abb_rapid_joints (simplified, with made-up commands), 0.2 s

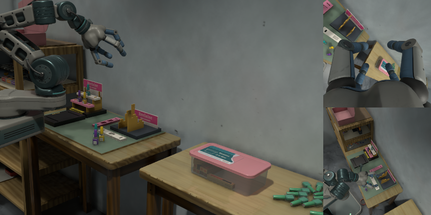R joints 58 14 -63 146 -45 44 78, 386 -265 415, 67 -39 -63, -32 -92 24, 76, tips 0 -45 158, 50 0 158, 0 50 158, -50 0 158. Torso joints 584. Camera -843 -1136 635, 85 45 -28, 48 -88 4
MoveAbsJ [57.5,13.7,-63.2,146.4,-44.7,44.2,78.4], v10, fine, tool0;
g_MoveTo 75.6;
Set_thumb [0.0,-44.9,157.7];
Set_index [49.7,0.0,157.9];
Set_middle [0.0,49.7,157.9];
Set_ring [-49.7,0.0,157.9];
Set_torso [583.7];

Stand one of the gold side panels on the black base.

MoveAbsJ [55.6,20.7,-61.9,146.5,-49.6,43.9,76.4], v150, fine, tool0;
g_MoveTo 52.8;
Set_thumb [0.0,-31.9,157.7];
Set_index [36.7,0.0,157.9];
Set_middle [0.0,36.7,157.9];
Set_ring [-36.7,0.0,157.9];
